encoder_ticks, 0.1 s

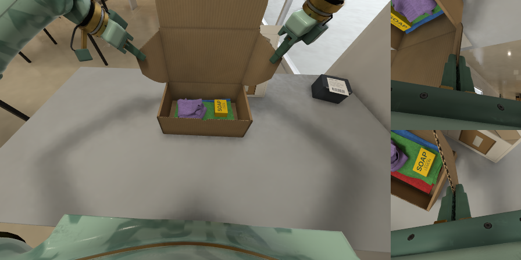R joints 123 43 -99 86 -106 97 -26, 599 -225 263, 23 17 -96, 63 -78 2, 2. L joints 94 51 -62 101 111 -92 34, 598 204 260, 45 -38 -81, 67 75 2, 3. Torso joints 253. Base. Head 3 56. Camera 174 4 475, 56 3 -83, 5 -100 0
3451,2537,923,3029,842,3152,1755,2,3115,2624,1346,3203,3314,1003,2438,3,253,0,0,2048,2082,2687

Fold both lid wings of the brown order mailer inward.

3454,2534,927,3066,816,3155,1880,4,3134,2622,1317,3257,3259,997,2587,5,253,0,0,2048,2082,2686
